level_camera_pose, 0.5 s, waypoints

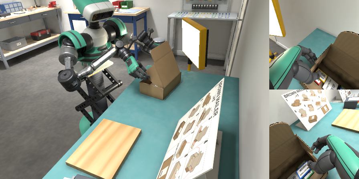R 45 484 935, 73 68 4, -4 10 -99, 31, tips 15 25 124, 24 74 125, 6 69 125, -10 42 60, -22 40 55. L 170 486 1114, 18 69 -70, -93 -11 -34, 30, tips 15 -25 125, 24 -72 125, 6 -68 125, -10 -41 60, -22 -40 55. Base. Camera 616, -3 53 85, 100 5 0
R511621484573568504496510401031t500500500i500500500m500500500r500500500l500500500 L542621529518569430407489466030t500500500i500500500m500500500r500500500l500500500 B500500500

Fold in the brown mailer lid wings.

Rt500499500i500496500r500498506l500500504 Li500502500r500501506l500501505
